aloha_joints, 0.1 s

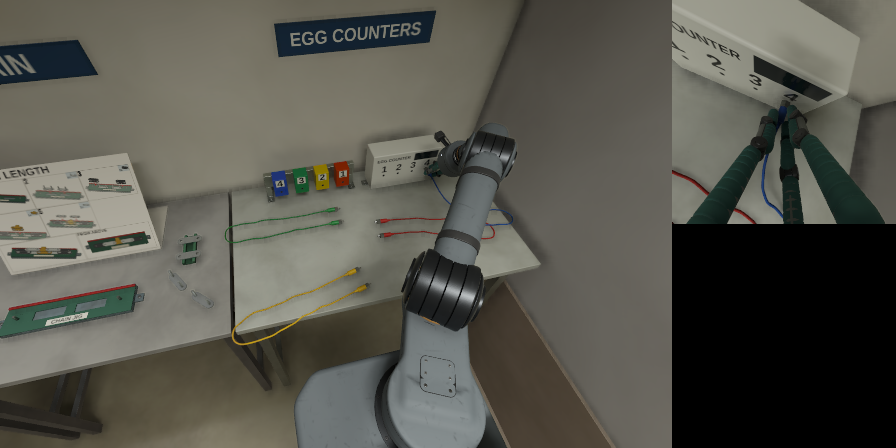R joints 25 15 71 56 39 38 25, 753 -371 76, 61 2 -79, 73 -39 56, 17. Torso joints 831. Base. Camera 4 154 809, 62 -15 -77, -23 -97 0
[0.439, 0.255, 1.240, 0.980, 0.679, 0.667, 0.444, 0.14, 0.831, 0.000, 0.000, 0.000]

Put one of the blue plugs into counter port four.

[0.435, 0.245, 1.237, 0.962, 0.684, 0.662, 0.452, 0.00, 0.831, 0.000, 0.000, 0.000]
